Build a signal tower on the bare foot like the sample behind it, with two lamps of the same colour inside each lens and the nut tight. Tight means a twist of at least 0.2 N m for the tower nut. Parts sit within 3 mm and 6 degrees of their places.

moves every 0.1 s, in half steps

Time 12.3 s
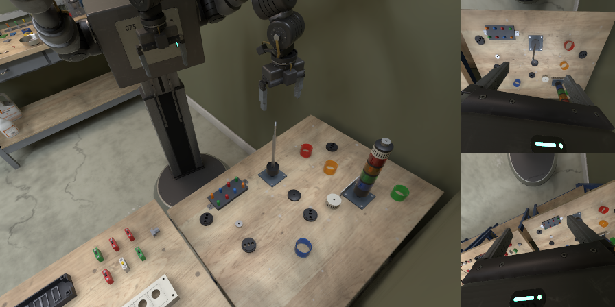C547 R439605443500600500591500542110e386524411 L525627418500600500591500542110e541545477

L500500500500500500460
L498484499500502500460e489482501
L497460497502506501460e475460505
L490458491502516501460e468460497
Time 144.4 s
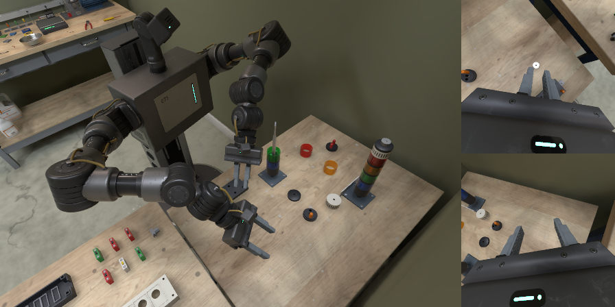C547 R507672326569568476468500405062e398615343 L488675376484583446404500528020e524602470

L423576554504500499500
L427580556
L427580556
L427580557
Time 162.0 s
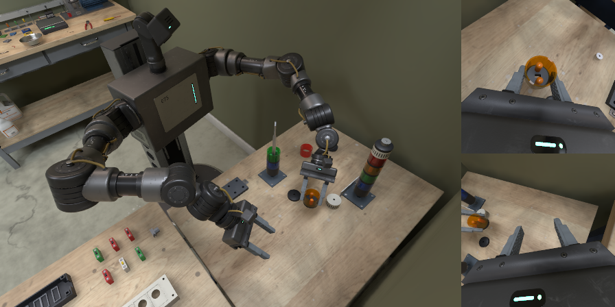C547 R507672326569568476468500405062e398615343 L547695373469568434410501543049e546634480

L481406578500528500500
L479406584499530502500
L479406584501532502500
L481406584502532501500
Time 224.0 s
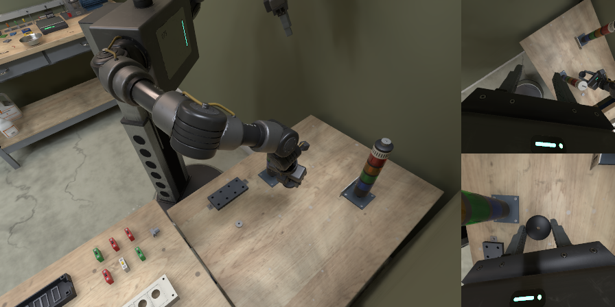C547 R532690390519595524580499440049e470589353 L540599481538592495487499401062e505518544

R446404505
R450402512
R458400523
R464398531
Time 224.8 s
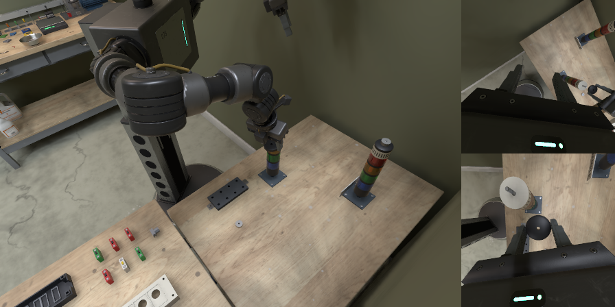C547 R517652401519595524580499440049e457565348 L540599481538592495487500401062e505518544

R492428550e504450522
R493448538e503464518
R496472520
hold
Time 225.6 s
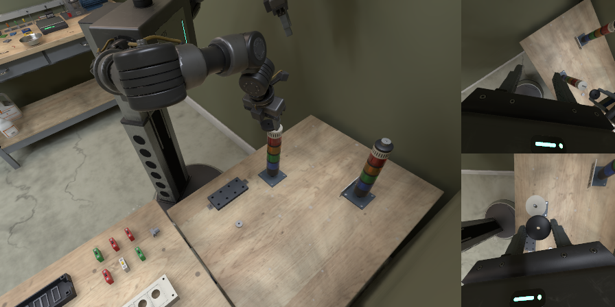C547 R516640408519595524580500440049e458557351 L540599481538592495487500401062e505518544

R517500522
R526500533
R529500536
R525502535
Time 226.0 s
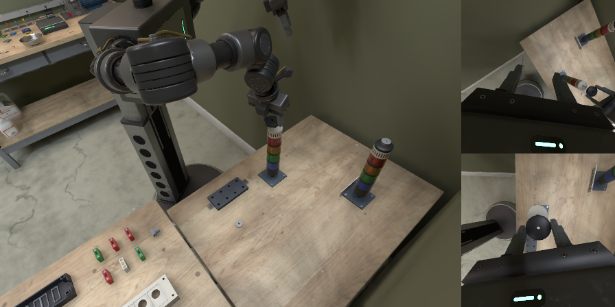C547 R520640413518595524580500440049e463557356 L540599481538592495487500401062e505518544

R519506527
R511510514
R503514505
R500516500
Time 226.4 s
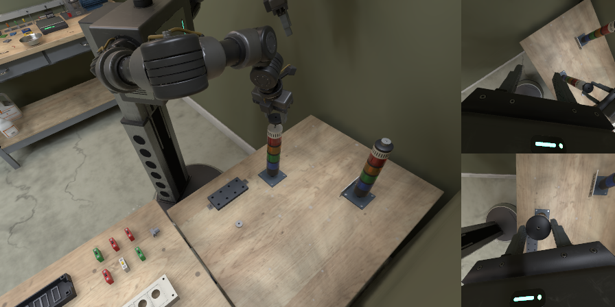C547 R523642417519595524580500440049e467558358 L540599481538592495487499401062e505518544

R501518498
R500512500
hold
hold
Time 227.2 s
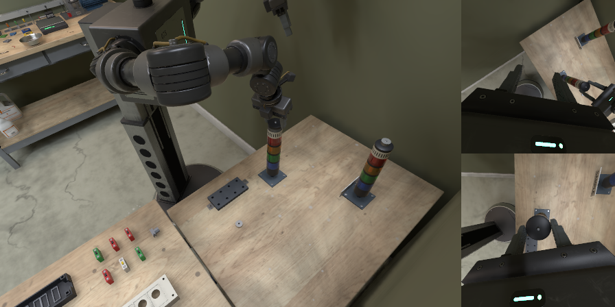C547 R523648417519595524580500440049e468561358 L540599481538592495487499401062e505518544

R500522500
R499512502
hold
hold
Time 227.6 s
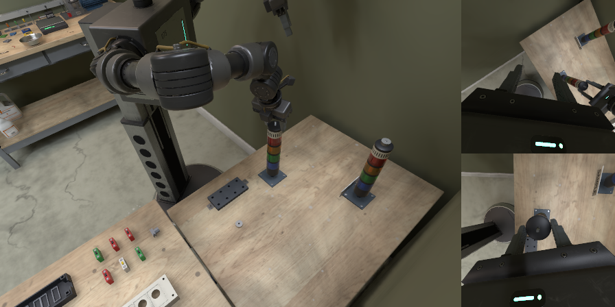C547 R523650417519595524580500440049e469563358 L540599481538592495487500401062e505518544

R500500500
hold
R500500500500500500513
hold
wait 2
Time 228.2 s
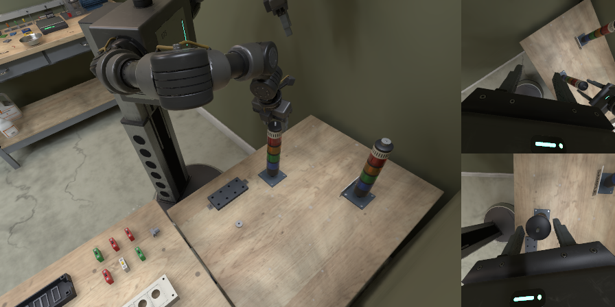C547 R523650417519595524580500440062e469563358 L540599481538592495487499401062e505518544

hold
hold
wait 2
R495476494
R488454486500498500500
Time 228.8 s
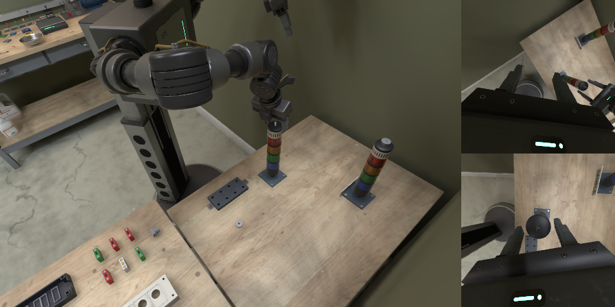C547 R522647416519595524580500440062e469563358 L541599481538592495487499401062e505518544

R477452470499494502500e461466482
R468470459497490503500
R476486468497490503500
R490496485
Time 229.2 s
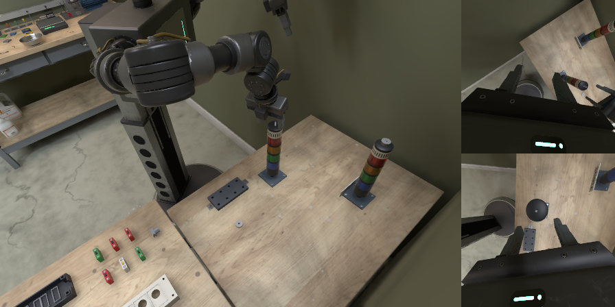C547 R517642410516596524583500444062e462558354 L540599481538592495487500401062e505518544

hold
hold
R499500502
R489518488498494499480
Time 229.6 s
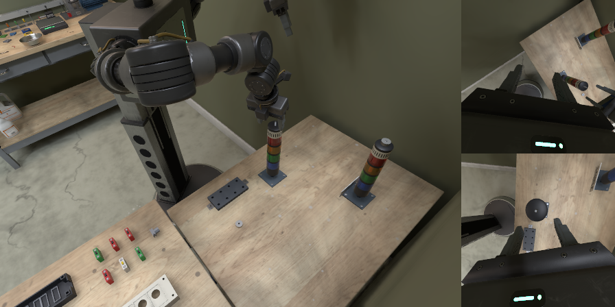C547 R518642410516596524583500445062e462558354 L540599481538592495487499401062e505518544

R473550465495484503500
R460578444493476504500
R456590437490472505500
R457592435488472505500e490540478
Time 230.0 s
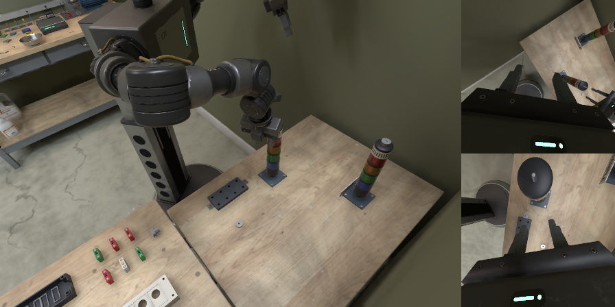C547 R510657400509597521591500459042e459565349 L540599480538592495487500401062e505518544

R456590437488472505500e491538481
R458586437489472503500e485548475
R456588437489472503500e485564475
R457590435489472503500e481568473
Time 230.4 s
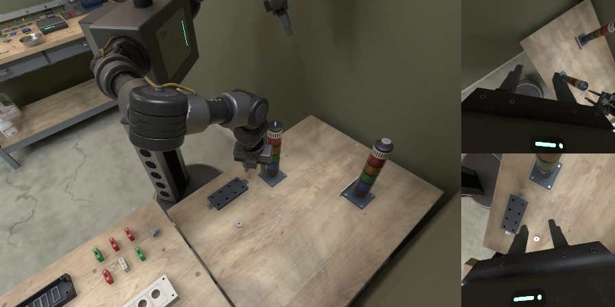C547 R501675387503599514597500477042e457574345 L540599481538592495487499401062e505518544

R459588436489472503500e478566475
R459588436487472500500e477562479
R456588437487472500500e471572479
R458588437487472500500
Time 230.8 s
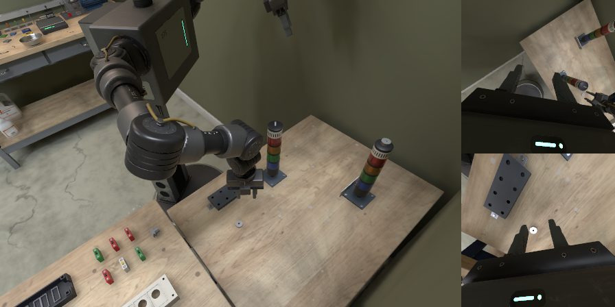C547 R493692375500600507600500497042e452588340 L540599481538592495487499401062e505518544

R460584438487472500500
R465576444490476499500
R471562456492480498500
R481540472494486498500
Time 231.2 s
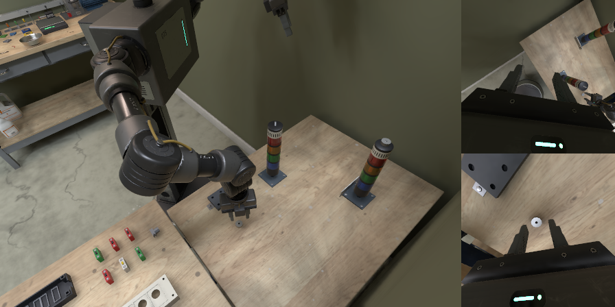C547 R486706364500600501599500513042e448597338 L540599480538592495487500401062e505518544

R491516487
hold
hold
hold
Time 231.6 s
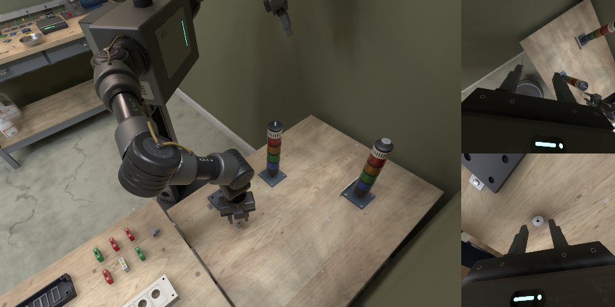C547 R486707363500600500599500514042e447598338 L540599481538592495487499401062e505518544

R500506500500506500500
R499514502500512500500
R499524502500518500500
R499532502500522500500
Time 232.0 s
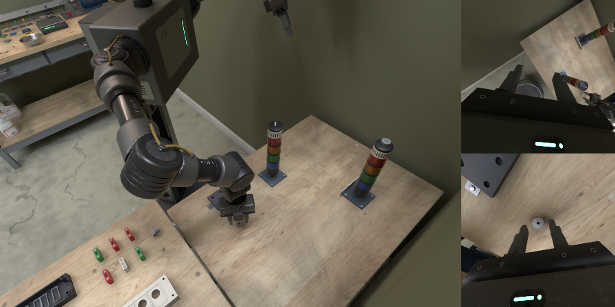C547 R486711364500600500600500506042e448600338 L540599481538592495487500401062e505518544

R500536500500516500500
R500536500500508500500
R500522500
hold
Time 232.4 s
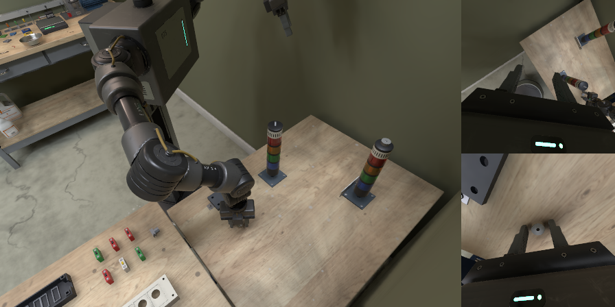C547 R486717364500600500600500500042e449604339 L540599481538592495487500401062e505518544

hold
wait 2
R500500500500500500460
R500500500500500500460
R500500500500500500460
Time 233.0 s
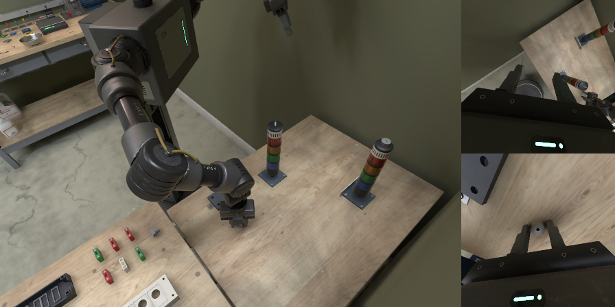C547 R486716364500600500600500500028e449604339 L540599481538592495487500401062e505518544

R499500502500500500472
hold
hold
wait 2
R500474500
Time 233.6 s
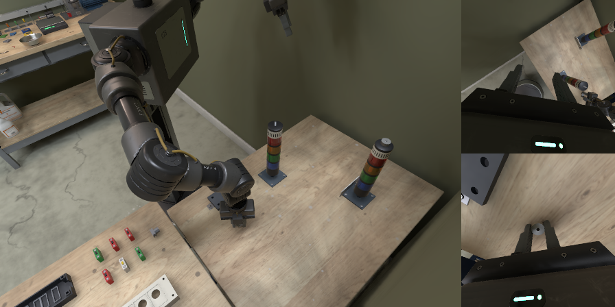C547 R486716364500600500600500500024e449604339 L540599481538592495487500401062e505518544

R501446502
R509420511500496500500
R517410522500492500500
R531408536500486500500e524442509 Le500502500
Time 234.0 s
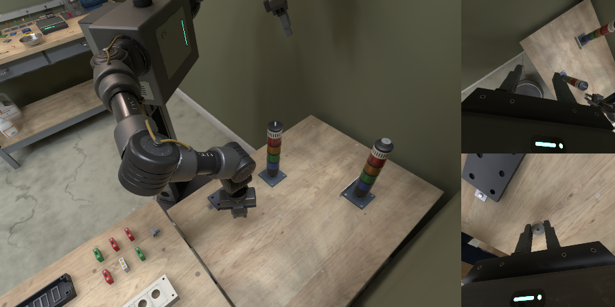C547 R488701366501600500600499503024e447596338 L540599481538592495487500401062e505518544

R542410550500480500500
R549412558499476502500
R552414563499474502500
R552416563499476502500
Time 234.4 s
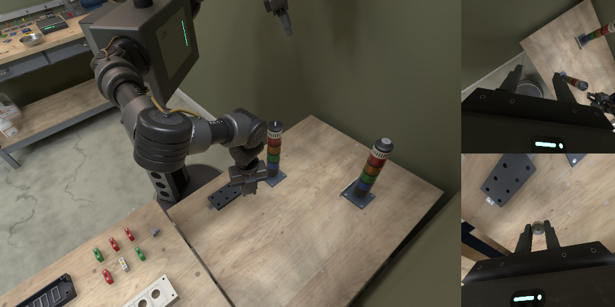C547 R498684378500600500598500519024e456585343 L540599481538592495488500401062e505518544

R552414563500476500500
R552414563500476500500
R552414565500474500500
R552416563500474500500e545438553
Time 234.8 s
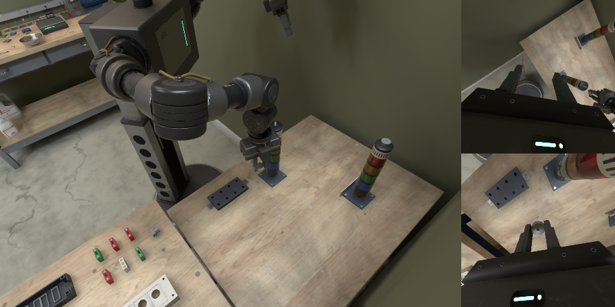C547 R508667390500600500593500536024e466574351 L540599481538592495487500401062e505518544

R552416563500474500500e542438556
R552416563500476500500e539438559
R552416563502476501500e534426568
R551418561500476500500e528424573
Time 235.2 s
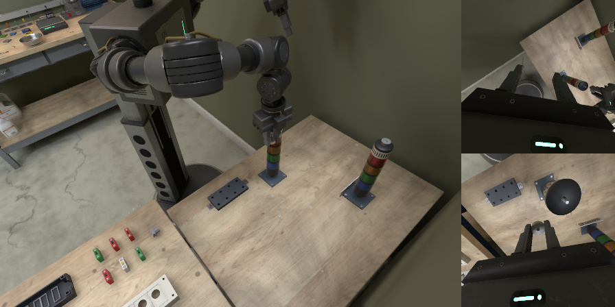C547 R518650403500600500586500551024e474562363 L540599481538592495487500401062e505518544

R549420560500476500500
R540446549500480500500
R529472536500486500500
R516494517500488500500
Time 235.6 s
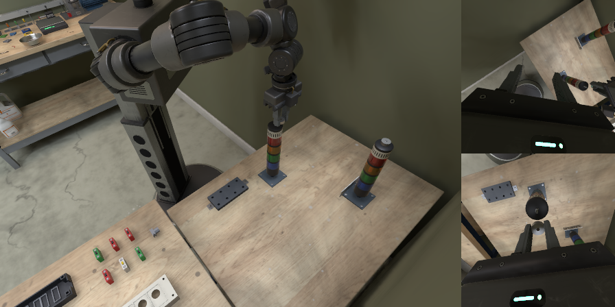C547 R526641412500600500579501561024e479553375 L540599481538592495488499401062e505518544

R507498506500490500500
R500500500501492498500
hold
R498500499500500500500
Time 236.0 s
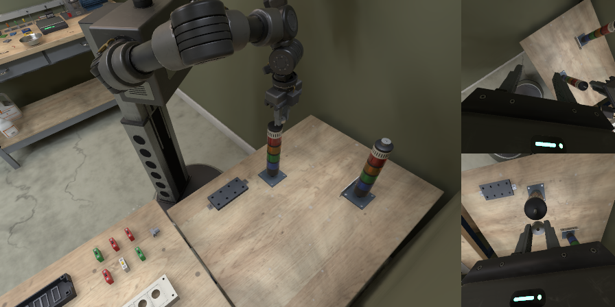C547 R526640412501600500576500565024e479552376 L540599481538592495487500401062e505518544

R500500500
hold
hold
R488500511
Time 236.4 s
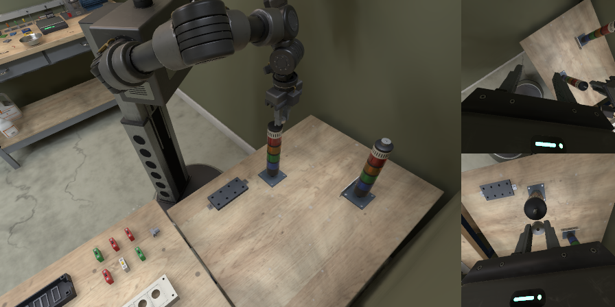C547 R526641412500600500576500564024e479552376 L540599481538592495487499401062e505518544

R479500523
R478502525
R484504518
R493510510
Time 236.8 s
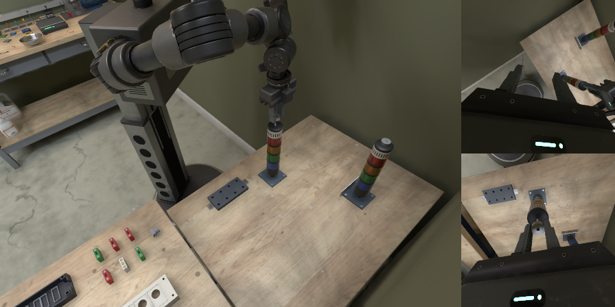C547 R522641416500600500576500564024e479552376 L540599481538592495487499401062e505518544

R497514503
R500518500
R500518500
R500512500
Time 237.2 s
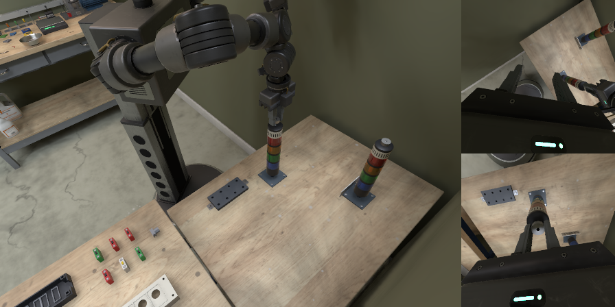C547 R522645416500600500576500564024e480554376 L540599481538592495487500401062e505518544

hold
hold
R500508500
R500514500
R500512500
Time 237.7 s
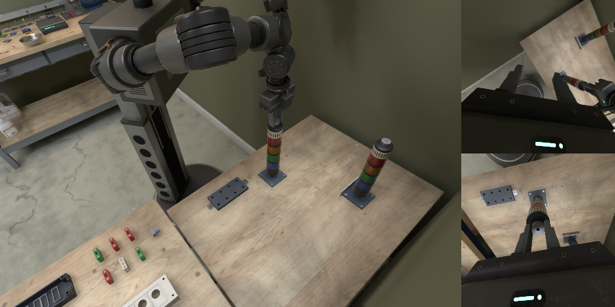C547 R522646416500600500576500564024e481556376 L540599481538592495487499401062e505518544

hold
hold
R502502501500544500500
R502502501500588500500
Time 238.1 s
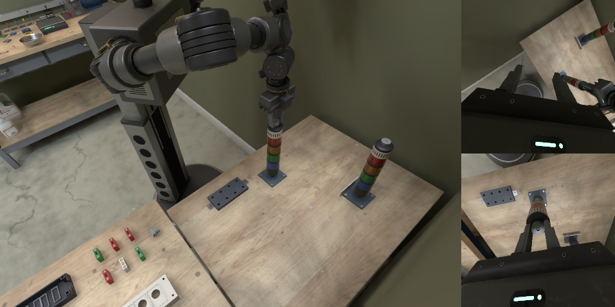C547 R522646416500600500581500558024e481556376 L540599481538592495487499401062e505518544

R502502501500616500500e502510494
R502502501500618500500e499496502
R502502501500620500500
R502502501500620500500e501508496
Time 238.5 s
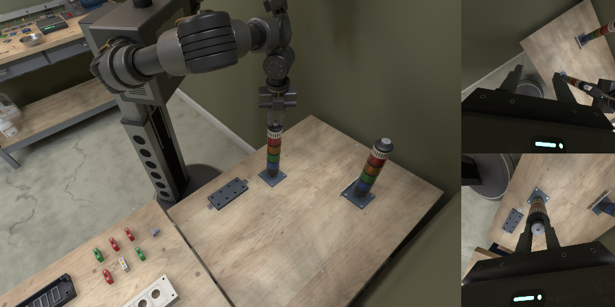C547 R522646416500600500599500483024e481557375 L540599481538592495487499401062e505518544

R502504501502620501500e500498500
R502504501502620501500
R502502501500620500500
R502502501500618500500e500502500
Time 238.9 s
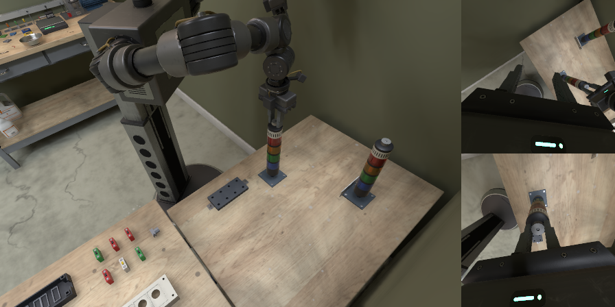C547 R522647416500600500557500418024e481558375 L540599481538592495487499401062e505518544

R502502501500620500500e499494504
R502502501500620500500
R502502501500620500500e500500500
R502502501502618501500e499494502
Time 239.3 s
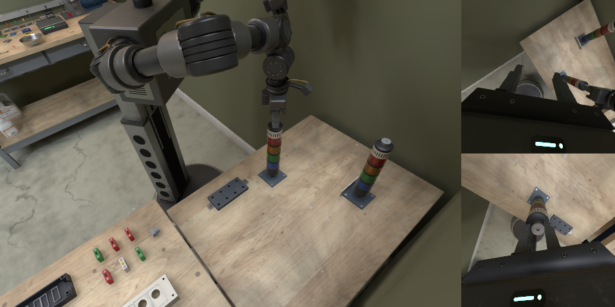C547 R522647416500600500480500402024e481558375 L540599481538592495487499401062e505518544

R502502501502620501500
R502502501502620501500e502506499
R502502501500620500500e499498502
R502502501500618500500
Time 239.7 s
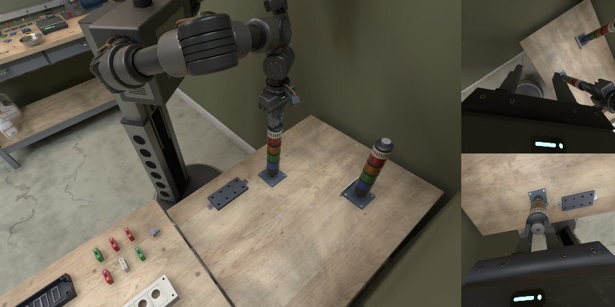C547 R522647416500600500415500447024e481557375 L540599481538592495487499401062e505518544

R502502501500618500500e502508499
R502502501502618501500e500498500
R502502501502620501500
R502502501500618500500e501504498
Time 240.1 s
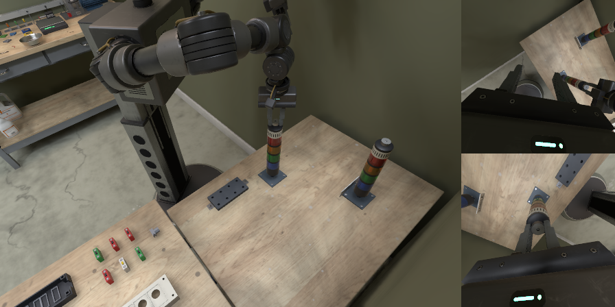C547 R522647416500600500403500524024e481557375 L540599481538592495487499401062e505518544

R502502501500618500500e499498502
R502502501502618501500e499494504
R502502501502620501500
R502502501502620501500
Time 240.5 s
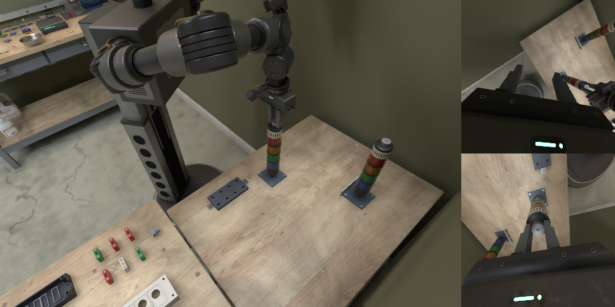C547 R522647416501600500450501587024e481557375 L540599481538592495487499401062e505518544

R502502501502618501500e502506499
R502502501502612501500e499492504
R502502501502574501500
R502502501500532500500
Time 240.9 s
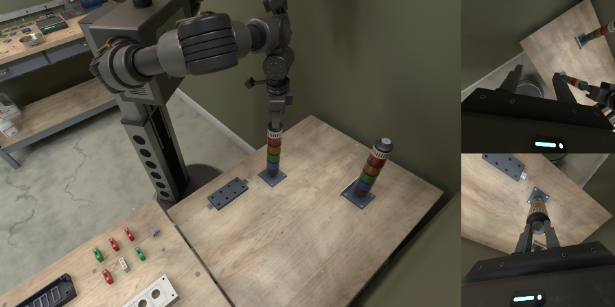C547 R522647416500600500518500598024e481557375 L540599481538592495487499401062e505518544

hold
hold
hold
R502502501500500500510
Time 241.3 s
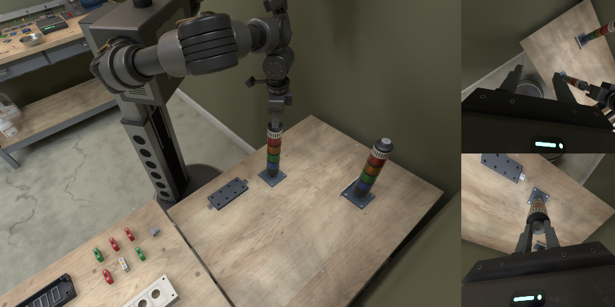C547 R522647416500600500520500598024e481557375 L540599481538592495487499401062e505518544

hold
hold
hold
R498500499
hold
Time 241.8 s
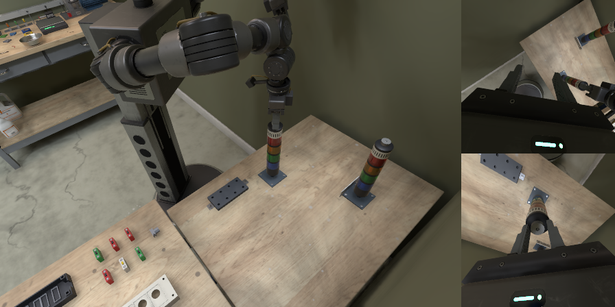C547 R523647416500600500521500598034e481558375 L540599481538592495487499401062e505518544

hold
hold
R500500500500454500500
R500500500500408500500
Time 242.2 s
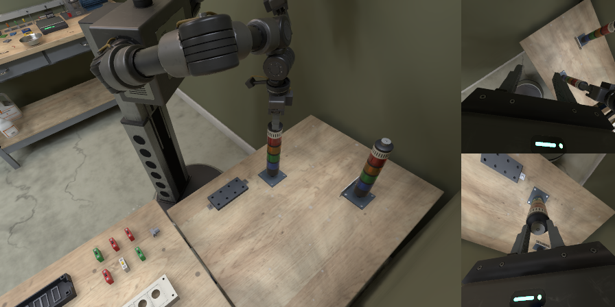C547 R522647416500600500512500599034e481558375 L540599481538592495487499401062e505518544

R499498502500380500500e497480510
R499498502500378500500
R500498500500380500500
R500500500500380500500e495480509
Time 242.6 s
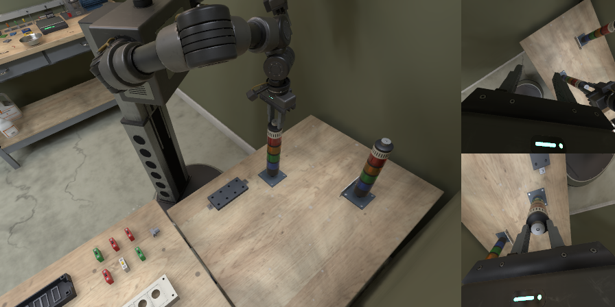C547 R522647417500600500436500576034e481554377 L540599481538592495487499401062e505518544

R501500498501380498500
R500500500501378498500
R498500501500378500500e496478513
R498498501498380499500
